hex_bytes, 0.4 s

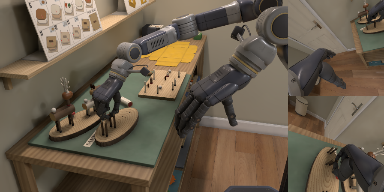R -137 501 821, -5 100 -6, -67 -8 -74, 0, tips 18 36 106, 19 55 108, 7 45 65, -10 42 58, -22 41 52. L 123 332 512, 0 100 0, 99 0 12, 96, tips 15 12 123, 21 -106 124, 4 -106 125, -13 -107 122, -28 -104 102. Base. Camera 565, -2 45 89, 100 3 0

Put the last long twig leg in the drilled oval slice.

800800800800800800F167FE7B18037FD8518098007F37FD80180C7FB7FA811802800800800800800800000800800800800800800800800800800800800800800800800800800
